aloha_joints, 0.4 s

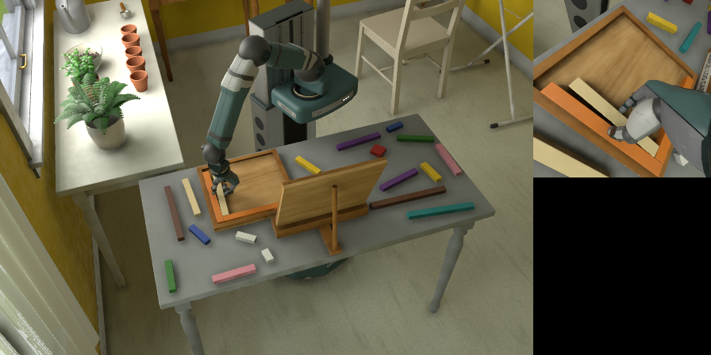R joints 79 47 100 44 -146, 123 -476 799, -26 -41 -87, 29 83 -48, 19, tips 16 23 124, 15 71 126, 6 44 69. Torso joints 620. Base. Camera 1311 -1060 2216, -58 39 -72, 60 80 -5
[1.375, 0.817, 1.737, 0.765, -2.548, 0.20, 0.016, 0.023, 0.124, 0.015, 0.071, 0.126, 0.006, 0.044, 0.069, 0.620, 0.000, 0.000, 0.000]

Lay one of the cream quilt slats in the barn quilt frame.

[1.381, 0.830, 1.710, 0.776, -2.554, 0.20, 0.016, 0.023, 0.124, 0.015, 0.071, 0.126, 0.006, 0.044, 0.074, 0.619, 0.000, 0.000, 0.000]
